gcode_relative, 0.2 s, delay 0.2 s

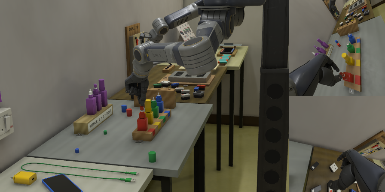R 539 -371 171, 0 0 -100, 88 -48 0, 47, tips 15 4 124, 15 89 125, 6 43 74, -10 40 66, -22 39 60. L 370 200 147, 0 0 -100, -61 79 0, 2, tips 15 -35 125, 16 -60 126, 7 -43 74, -9 -40 66, -21 -39 60. Base. Camera -116 1641 576, 30 -92 -26, -95 -30 -4

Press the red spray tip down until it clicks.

T1 G91 G1 X0.0 Y0.0 Z0.0 A0.0 B0.0 C0.0 S46.5
T2 G91 G1 X-0.1 Y-0.4 Z-4.1 A0.0 B0.0 C0.0 S0.0
T2 M100 (thumb) 0.5 -4.4 -0.9
T2 M100 (index) 0.7 4.2 -0.8
